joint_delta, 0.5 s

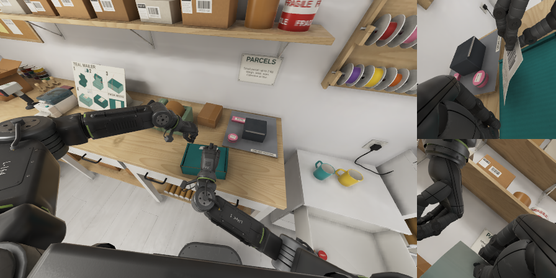R joints 13 8 -64 108 -76 -71 75, 472 40 1028, 86 -5 -50, 50 -3 87, 0, tips 13 35 104, 18 43 105, 3 44 105, -10 42 101, -23 40 92. L joints 83 49 -97 101 87 -41 -14, 531 125 1004, 6 3 -100, -45 89 0, 0, tips 12 -34 103, 18 -41 105, 3 -40 105, -11 -42 102, -23 -44 92. Torso joints 816. Base. Head 6 49. Camera 131 9 1483, 65 6 -75, 10 -100 0

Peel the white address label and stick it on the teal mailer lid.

R492503492455474505555500t501511496i499492497m501496498r500500500l500501500 Lt500496499i500499500m500500500r500500500l500500500 B500500500
